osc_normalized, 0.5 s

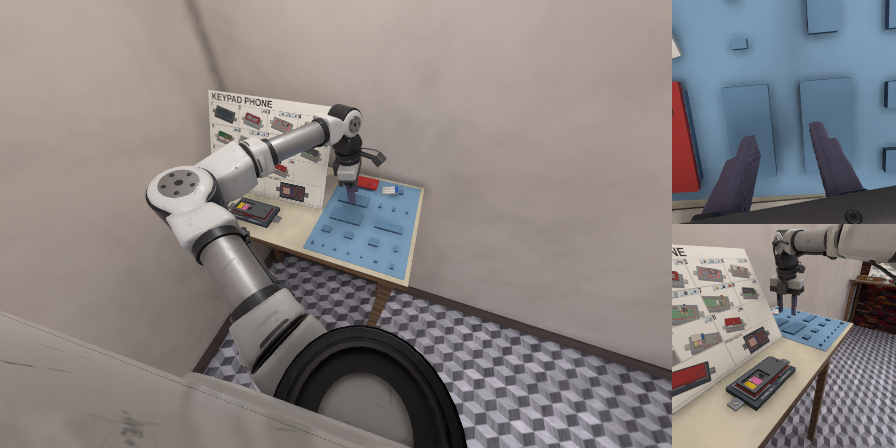R 752 105 64, 2 -16 -99, -100 -6 -1, 42. Camera 244 21 530, 62 17 -77, 27 -96 0

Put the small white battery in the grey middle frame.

[0.493, -0.457, -0.003, -0.080, -0.003, 0.059, 0.24]
